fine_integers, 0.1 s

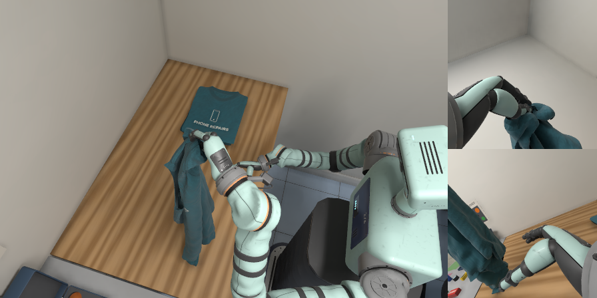R 475 -76 1038, 24 93 -29, 96 -26 -3, 81, tips 13 -10 103, 18 89 104, 3 90 105. L 552 102 1516, 71 -48 -52, -42 30 -86, 0, tips 12 -32 105, 18 -41 105, 4 -43 106. Base. Camera 412 463 2061, 12 -54 -83, -96 -29 5
47513,-7636,103772,-16507,-12323,-11958,8060,1261,-1036,10329,1783,8901,10427,339,8965,10527,55154,10180,151641,-11048,21219,-11854,0,1234,-3228,10481,1791,-4144,10527,400,-4252,10614,0,0,0

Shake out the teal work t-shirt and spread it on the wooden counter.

46653,-7299,103117,-17194,-11841,-12397,8060,1258,-1031,10331,1784,8895,10429,337,8960,10529,55315,9992,151806,-11963,20281,-11486,0,1857,-6957,8201,1492,-1756,9129,420,-2794,9694,4,-18,-2
